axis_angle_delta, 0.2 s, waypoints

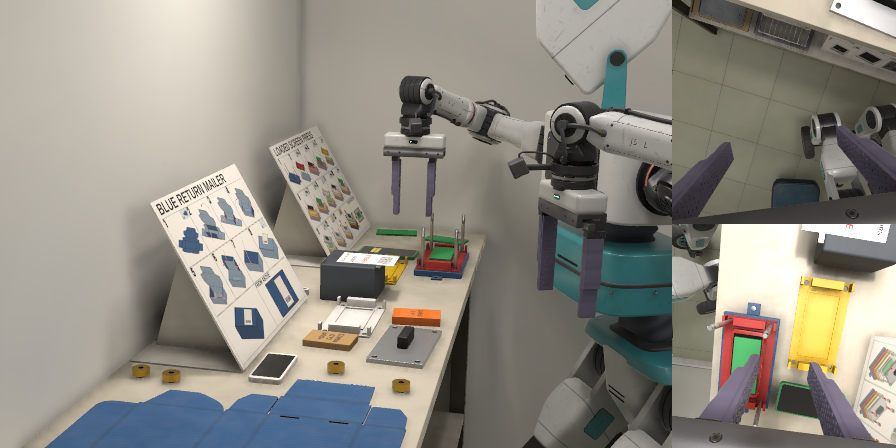R 320 -384 137, 0 0 -100, 90 -43 0, 60. L 290 300 148, 0 0 -100, 0 -100 0, 128. Base. Camera 922 1548 561, -21 -95 -22, -98 21 1

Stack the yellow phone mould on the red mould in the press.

right position: 5.0 0.9 0.0; rotation: -0.91 0.39 0.13 0.3; gripper: 9.1
left position: 0.0 0.0 0.0; rotation: -0.77 0.64 0.01 0.1
base: 0.0 0.0 0.0
